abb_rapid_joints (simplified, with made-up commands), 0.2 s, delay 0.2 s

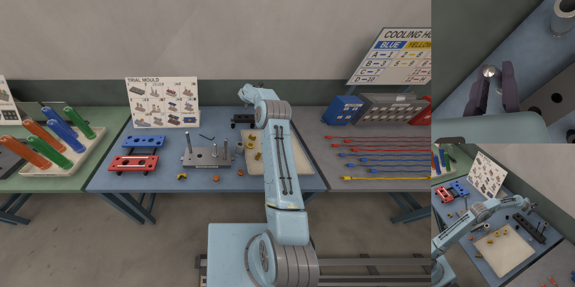R joints 2 58 6 54 -66 30 -108, 883 -50 123, 75 -30 -59, -50 -84 -20, 18. Torso joints 429. Base. Head 0 47. Camera 20 185 616, 68 0 -73, 0 -100 0
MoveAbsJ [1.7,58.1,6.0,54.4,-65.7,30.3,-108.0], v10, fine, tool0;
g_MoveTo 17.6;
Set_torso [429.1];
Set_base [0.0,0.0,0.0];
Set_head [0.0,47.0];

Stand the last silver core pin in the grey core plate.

MoveAbsJ [1.9,52.3,13.2,58.3,-53.1,49.8,-106.4], v300, fine, tool0;
g_MoveTo 0.0;
Set_head [-0.1,47.0];
